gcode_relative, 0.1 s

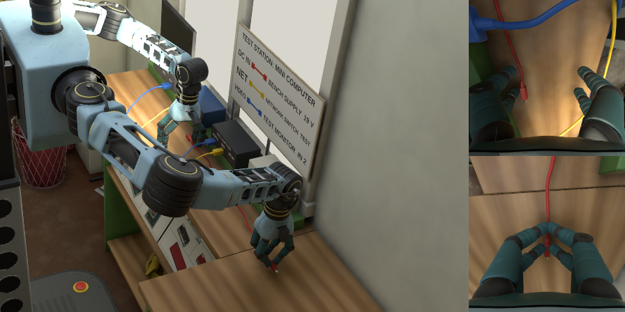R 417 -453 34, 0 1 -100, 100 -5 0, 0, tips 19 -3 131, 19 6 132, -19 10 130, -19 -10 130. L 418 52 19, -10 1 -100, -99 5 10, 87, tips 19 51 131, 19 -52 131, -19 -52 131, -19 52 132. Base. Camera -293 -1398 1168, 42 69 -59, 88 -46 10

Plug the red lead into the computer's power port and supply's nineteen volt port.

T2 G91 G1 X0.0 Y0.0 Z0.0 A0.0 B0.0 C0.0 S70.1
T2 M100 (thumb) 0.0 -4.2 0.2
T2 M100 (index) 0.0 3.2 0.1
T2 M100 (middle) 0.0 4.3 0.1
T2 M100 (ring) 0.0 -3.4 0.1
